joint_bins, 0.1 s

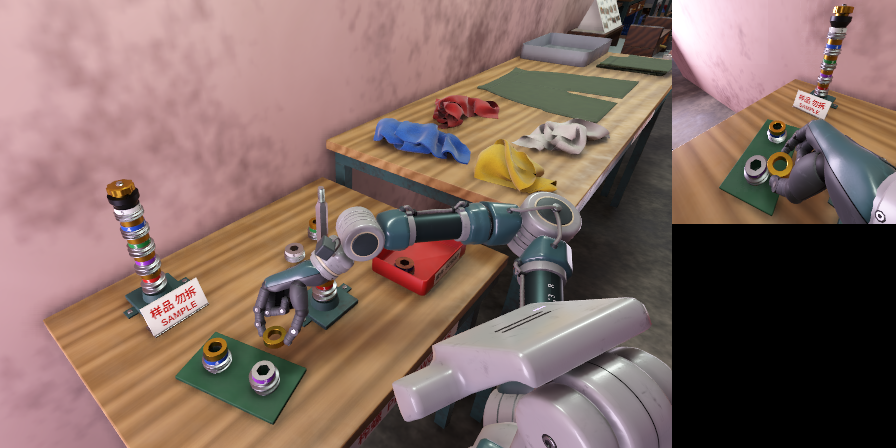R joints -40 110 54 122 114 -44 42, 459 -119 76, -14 55 -82, 97 25 0, 20, tips 15 23 124, 14 71 125, 7 45 63, -10 43 56, -22 42 51. Torso joints 339. Camera 96 197 619, 49 -66 -56, -81 -59 -1

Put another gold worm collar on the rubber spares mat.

128 132 127 131 126 132 133 12 128 128 128 128 128 128 128 128 128 128 128 128 128 128 128 128
